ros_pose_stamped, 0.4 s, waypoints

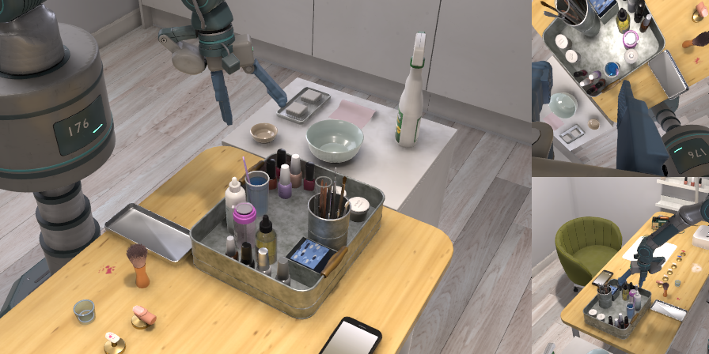R 557 38 266, 17 -3 -98, -79 -61 -12, 90. Camera 1199 -793 972, -44 64 -63, 83 55 -1
pose: {position: {x: 0.5573, y: 0.0377, z: 0.2661}, orientation: {x: -0.893, y: 0.442, z: -0.084, w: 0.027}}
gripper: {position: 0.0898}

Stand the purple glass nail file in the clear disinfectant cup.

finished: true
